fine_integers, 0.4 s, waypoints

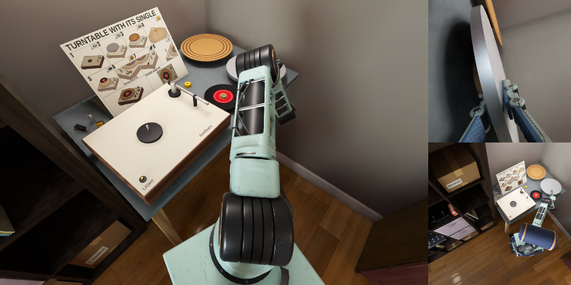R 604 -510 847, 94 -33 -8, 8 -3 100, 14. Base. Head -29 53. Camera -15 98 1441, 52 -29 -80, -49 -87 0
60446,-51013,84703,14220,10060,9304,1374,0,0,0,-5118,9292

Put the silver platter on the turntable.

60250,-50424,89378,13034,10014,10290,47,4,-9,0,-5118,9292
